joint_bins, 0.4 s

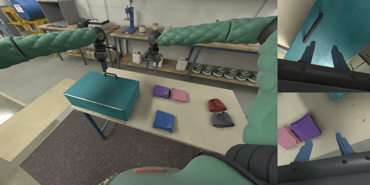R joints 109 50 -113 110 -81 78 -82, 737 -244 223, 0 0 -100, 67 75 0, 60. L joints 95 34 -94 97 101 -95 -33, 777 92 243, -15 4 -99, -98 10 15, 42. Torso joints 687. Base. Head -12 46. Camera 137 -18 630, 68 -14 -72, -21 -98 0

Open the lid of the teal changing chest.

129 128 128 128 128 129 128 140 128 118 126 114 126 125 77 98 126 128 128 128 128 128
